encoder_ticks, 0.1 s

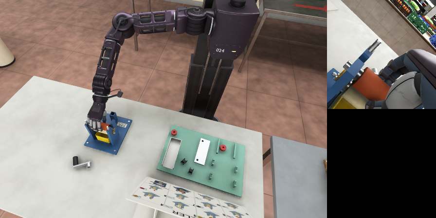R joints 84 86 -117 78 105 -11 -8, 461 -537 118, 17 -1 -99, 98 -14 17, 27, tips 13 20 105, 18 59 106, 4 59 105, -11 59 102, -23 57 92. Torso joints 759. Base. Camera 891 -237 860, -60 -4 -80, -9 100 3
3007,3021,719,2936,3243,1918,1954,27,13,20,105,18,59,106,4,59,105,-11,59,102,-23,57,92,759,0,0,2048

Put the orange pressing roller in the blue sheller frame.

3010,3023,718,2939,3233,1916,1963,30,13,17,105,18,62,106,4,62,105,-11,62,102,-23,61,92,759,0,0,2048
